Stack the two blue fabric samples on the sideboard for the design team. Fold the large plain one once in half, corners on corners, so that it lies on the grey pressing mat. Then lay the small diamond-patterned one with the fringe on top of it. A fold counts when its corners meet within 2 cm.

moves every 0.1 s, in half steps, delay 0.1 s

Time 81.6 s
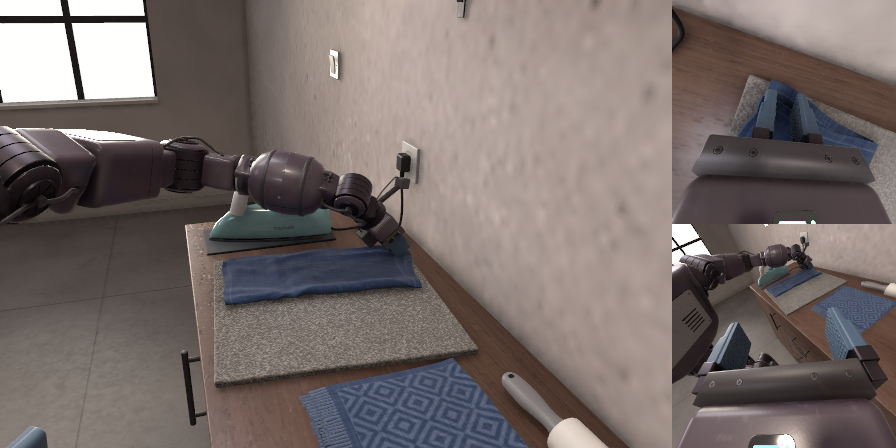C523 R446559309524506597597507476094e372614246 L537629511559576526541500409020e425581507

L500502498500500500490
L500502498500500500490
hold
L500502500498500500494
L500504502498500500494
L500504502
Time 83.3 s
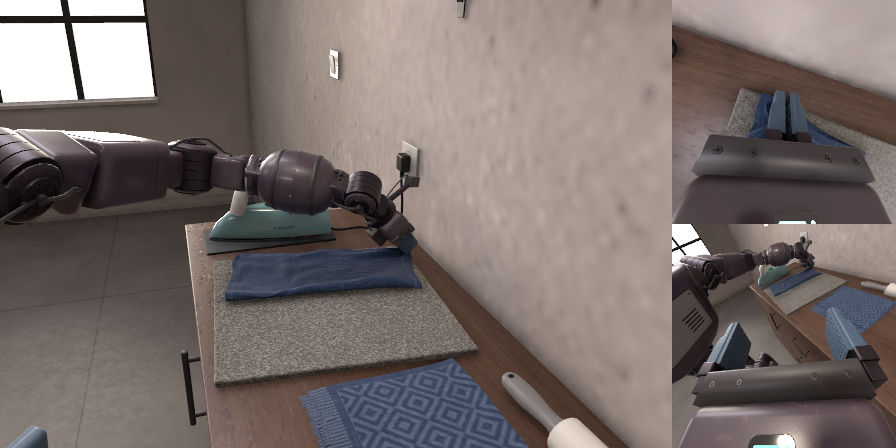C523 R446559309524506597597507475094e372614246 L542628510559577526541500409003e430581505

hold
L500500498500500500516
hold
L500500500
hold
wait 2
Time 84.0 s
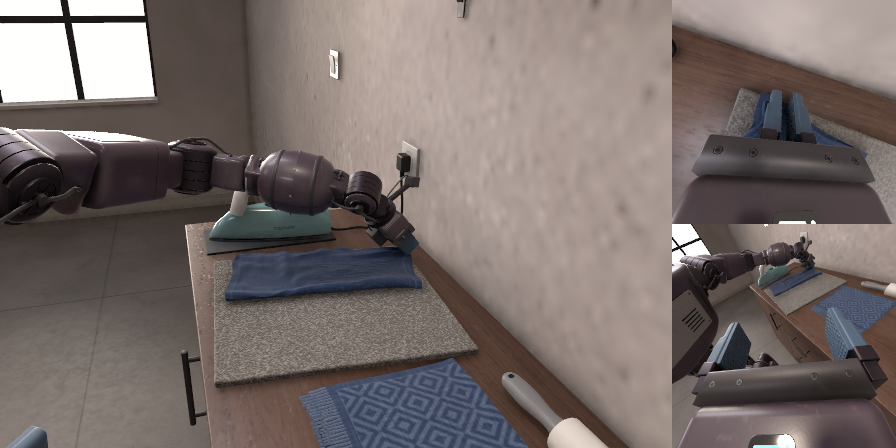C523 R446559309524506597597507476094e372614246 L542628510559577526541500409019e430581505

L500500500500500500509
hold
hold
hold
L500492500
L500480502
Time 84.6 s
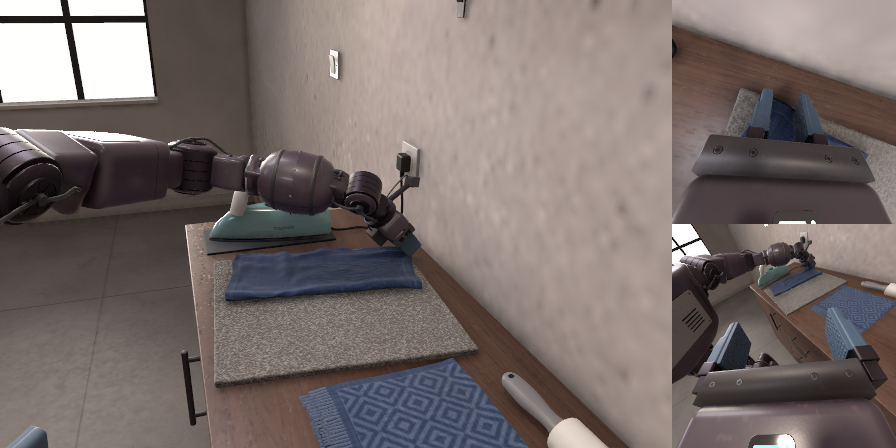C523 R447559309524506597597507476094e372614246 L543627510559577526540500409028e430581506

L498466500
L497458493
L495454483
L494454468500502500500
L490460453500504500500
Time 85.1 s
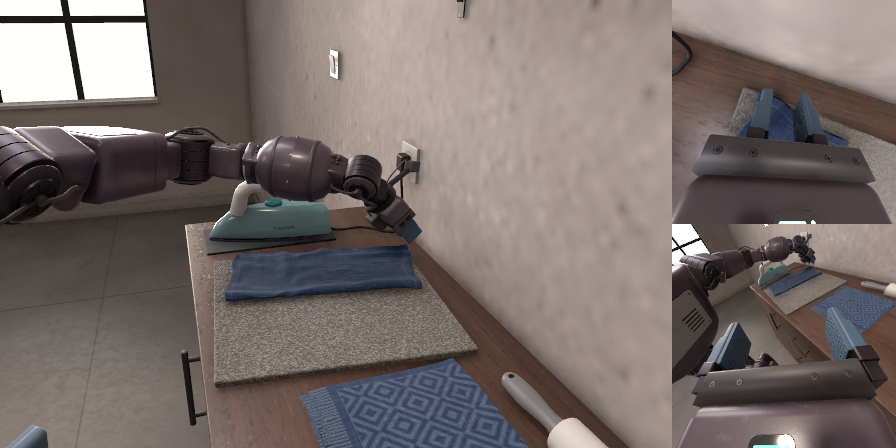C523 R447559309524506597597507476094e372614246 L541617507559576526540500408028e429575507

L491472441502506500500
L491482441502508500500
L494488454500508500500
L497492473
L498498487
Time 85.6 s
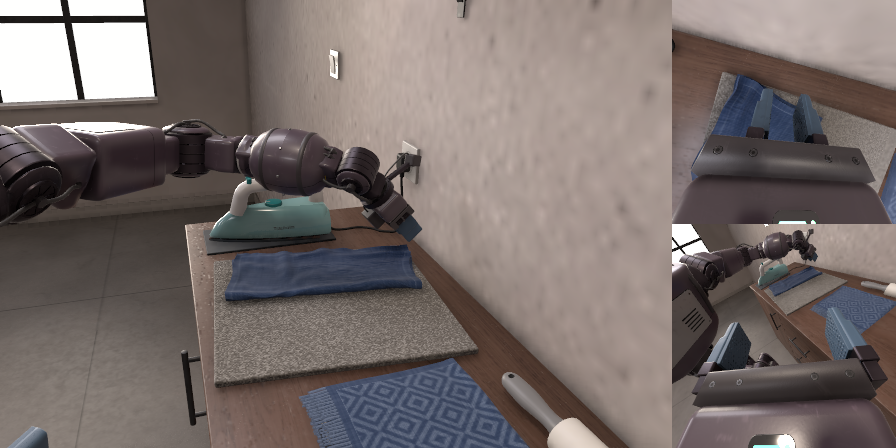C523 R446559309524506597597507476094e372614246 L539612494560576523535500406028e428573508

hold
L500500500
hold
hold
L497498483500502502505
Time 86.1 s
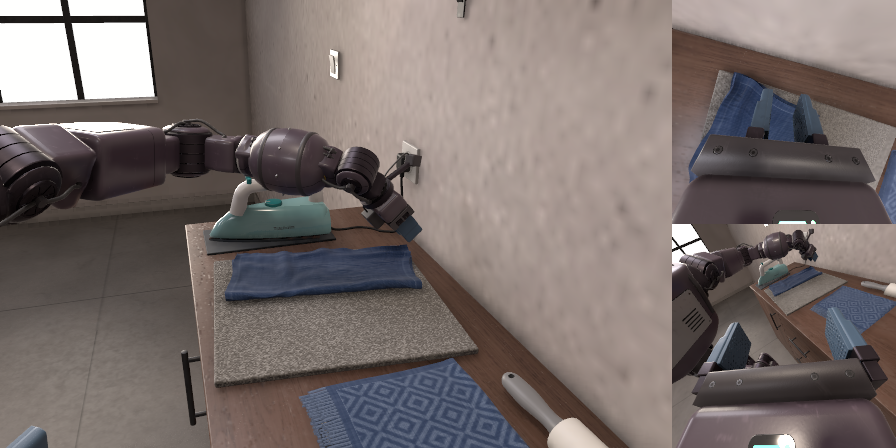C523 R446559309524506597597507475094e372614246 L539612494560576523535500406028e428573508

L493496460499504504516
L488492433497506506500
L484492414497508508520
L482494401496508509500
L481498397496506509500
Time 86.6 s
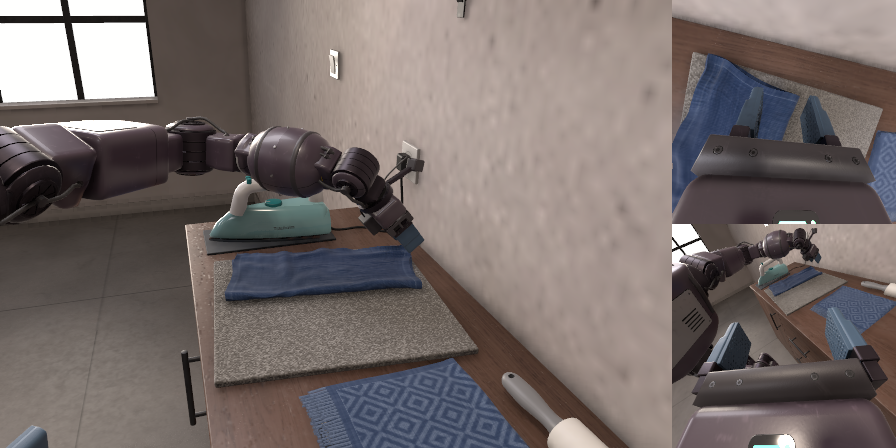C523 R446559309524506597597507476094e372614246 L536610476557580518530500405048e432571506

L481500395497506508500
L479504394499506508504e541484479
L481506395499506508500e545482476
L481506395497506508500
L479508396497506508500
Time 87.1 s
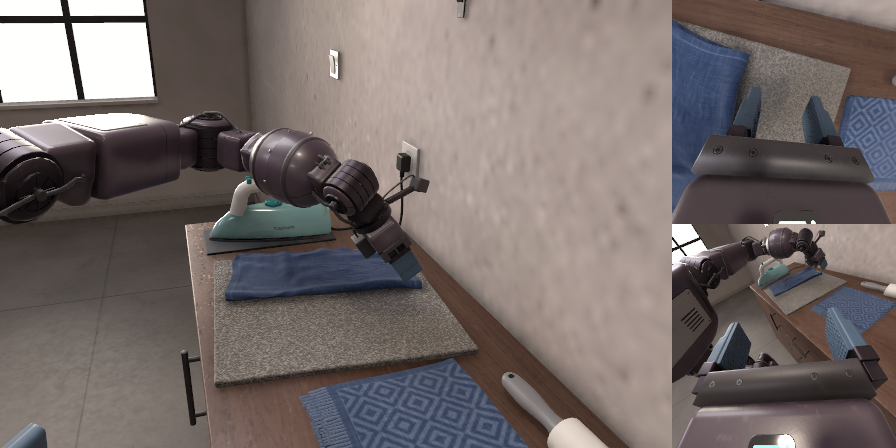C523 R446559309524506597597508476094e372614246 L530611449552584514525500403052e443568501

L481504395497506508504
L479508396499506508500
L480514401499506508500
L484524414
L485530430498502502500
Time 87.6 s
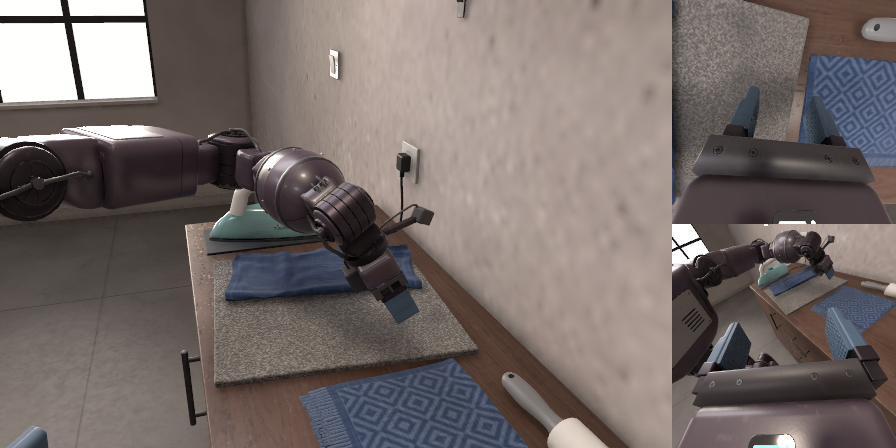C523 R447559309524506597597508475094e372613246 L525614423548587511520501402056e455576490

L484540442498502502500
L487546451
L491544460
L493532470
L495516485
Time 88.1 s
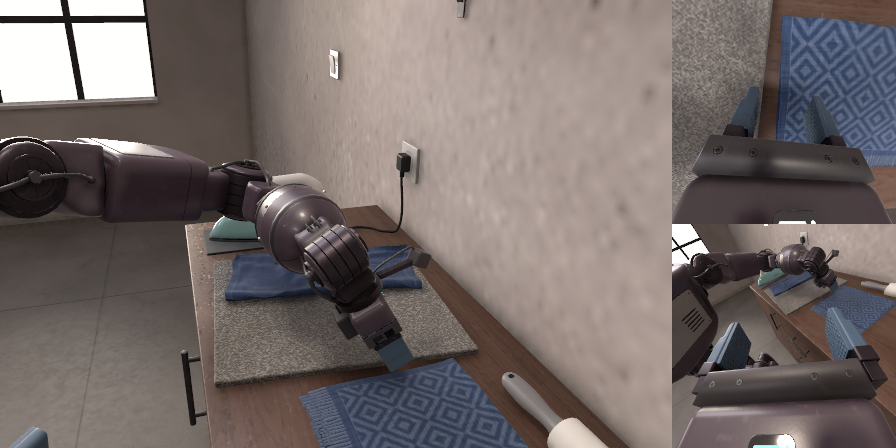C523 R447559309524506597597507475094e372613246 L522624410547588509520500402056e459587482

hold
hold
hold
L502502498498500500500
L503504492496500499500
L502504488494500499500
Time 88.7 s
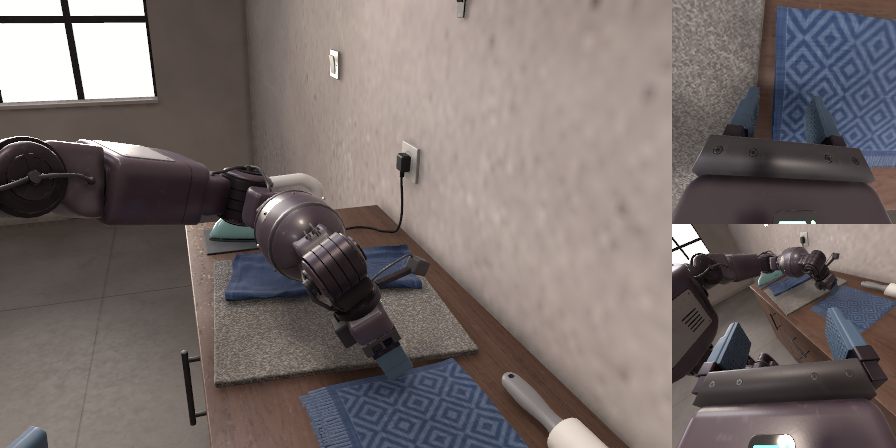C523 R446559309524506597597507476094e372613246 L522625409547588508520499402056e459588482

L502504488492500499500
L502504490492500499500
L503506492492500497500
L503508492492500497500
L501512494494500499500
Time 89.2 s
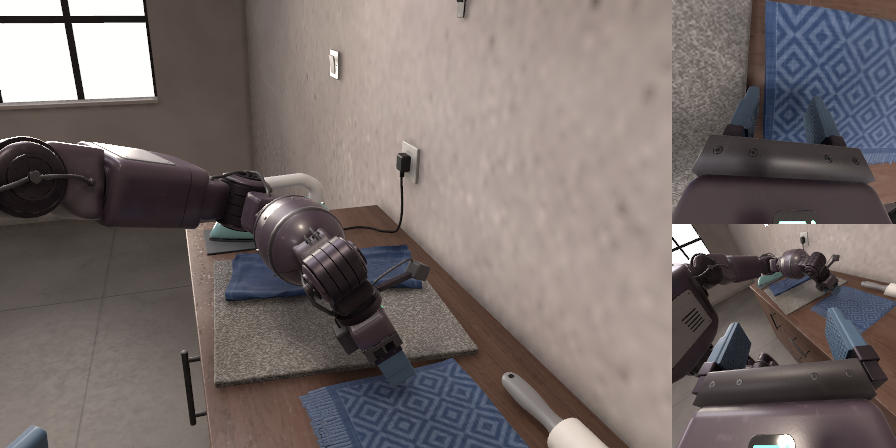C523 R447559309524506597597507476094e372613246 L523627407549587502520491402056e458590482

L501512496496500499500
L500512498
L500512500
L500512500
L500512500
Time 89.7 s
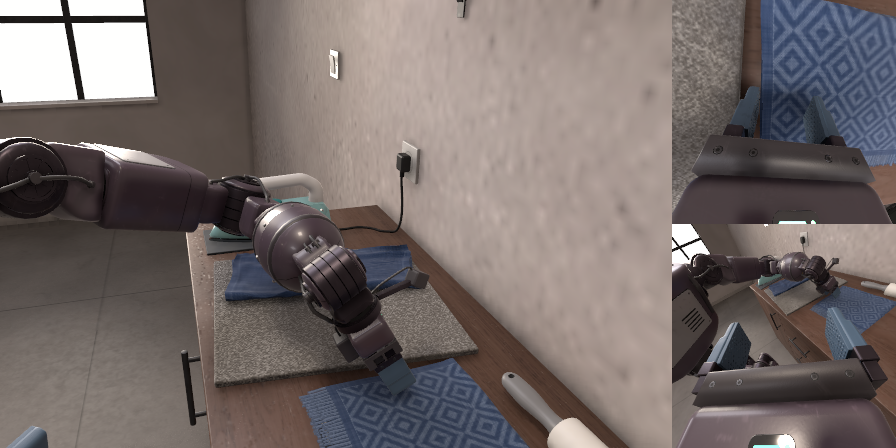C523 R447559309524506597597507476094e372613246 L523630406549587501520490402056e457592481

L500512500
L500512500
L500512500
L500512500
L500512500
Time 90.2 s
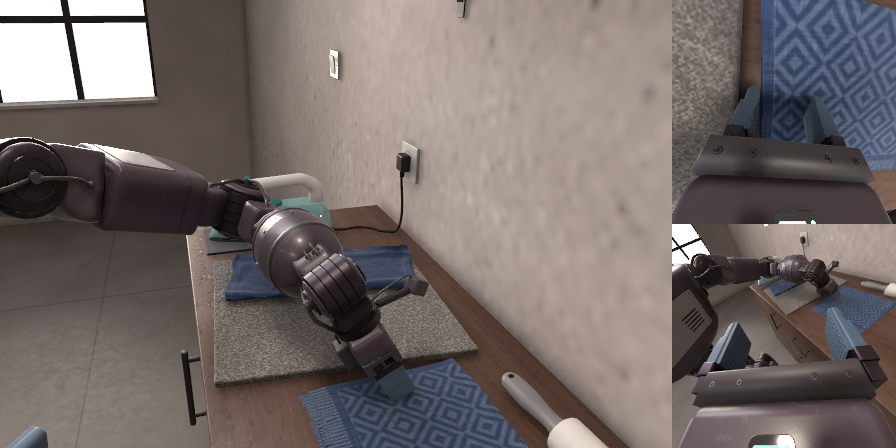C523 R446559309524506597597507476094e372613246 L523633406549587501520490402056e457594481

L500514500
L500520500
L500502500
hold
hold
